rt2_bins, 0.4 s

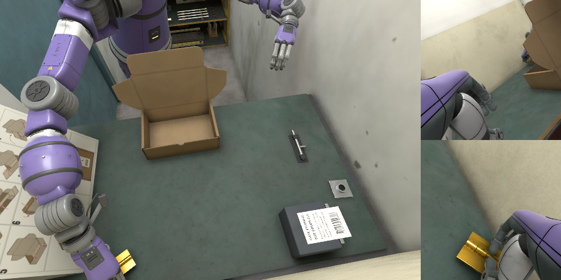R 648 -537 887, 6 -16 -98, 100 5 5, 1, tips 18 34 106, 19 56 108, 6 44 64, -10 42 56. L 457 244 995, 26 -47 -84, -51 68 -53, 30, tips 15 -25 124, 21 -69 125, 4 -70 126, -12 -70 121. Base. Camera 834 -348 1557, -42 32 -85, 64 77 -3

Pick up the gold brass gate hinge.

0 102 181 157 127 126 167 255 128 131 126 128 126 126 128 128 128 128 129 128 128 128 128 128 128 128 177 128 128 128 128 128 128 128 128 128 128 128 128 128 128 128
